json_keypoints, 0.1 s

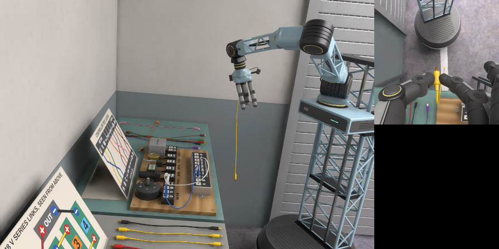R 466 -201 1138, -28 12 -95, 39 92 0, 6, tips 0 -15 175, 30 95 177, 0 14 178, -30 94 176. Base. Camera 1528 1372 1612, -40 -86 -32, -92 39 8
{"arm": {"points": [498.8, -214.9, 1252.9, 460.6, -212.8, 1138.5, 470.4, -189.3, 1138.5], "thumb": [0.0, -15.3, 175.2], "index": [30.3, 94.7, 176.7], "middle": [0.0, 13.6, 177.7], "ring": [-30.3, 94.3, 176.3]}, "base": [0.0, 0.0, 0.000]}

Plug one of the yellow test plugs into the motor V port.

{"arm": {"points": [501.7, -211.9, 1244.4, 465.1, -207.7, 1129.8, 472.8, -189.3, 1129.7], "thumb": [0.0, 5.7, 165.4], "index": [30.3, 94.2, 176.9], "middle": [0.0, -19.9, 159.3], "ring": [-30.3, 94.1, 176.5]}, "base": [0.1, 0.0, 0.000]}
